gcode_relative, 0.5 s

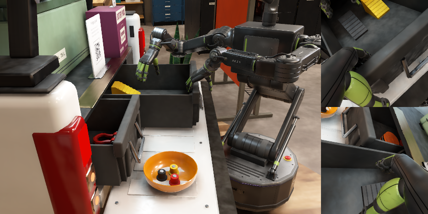R 378 -452 222, 0 0 -100, 100 0 0, 96, tips 15 -12 123, 21 106 124, 4 106 125, -13 107 122, -28 104 102. L 286 -205 180, -27 1 -96, -29 95 9, 87, tips 15 0 124, 20 -104 123, 3 -101 125, -13 -96 121, -28 -95 107. Camera 1388 430 721, -69 -56 -45, -62 78 -3

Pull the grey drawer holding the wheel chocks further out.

T1 G91 G1 X-0.7 Y0.4 Z0.2
T2 G91 G1 X-32.4 Y46.9 Z0.9 A0.0 B0.0 C0.0 S60.2
T2 M100 (index) 0.2 7.8 -1.0
T2 M100 (middle) 0.4 4.5 -1.3
T2 M100 (ring) -0.2 -1.0 -0.1
